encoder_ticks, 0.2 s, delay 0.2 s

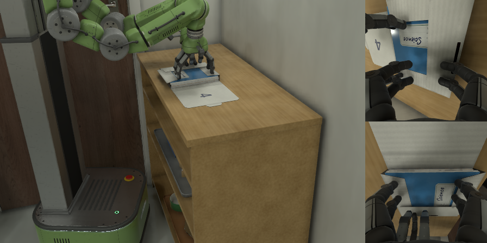R joints -21 2 45 66 135 147 -55, 483 16 42, -7 21 -97, -93 -37 -2, 116, tips 18 -66 147, 18 66 146, -18 65 147, -18 -65 146. L joints -1 -24 61 76 158 127 75, 476 92 43, 15 -39 -91, -33 85 -42, 51, tips 18 33 132, 18 -33 133, -18 -33 133, -18 33 132. Torso joints 648. Base. Camera 591 -1445 545, -10 89 -44, 99 9 -5
1811,2072,2564,2800,3582,3717,1425,116,18,-66,147,18,66,146,-18,65,147,-18,-65,146,2032,1778,2737,2913,3846,3493,2897,51,18,33,132,18,-33,133,-18,-33,133,-18,33,132,648,0,0,2048

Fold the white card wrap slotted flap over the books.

1815,2068,2601,2777,3551,3759,1393,107,19,-59,148,18,65,147,-18,65,147,-18,-65,146,2035,1777,2732,2915,3854,3486,2899,53,18,35,132,18,-34,133,-18,-33,133,-18,34,133,648,0,0,2048
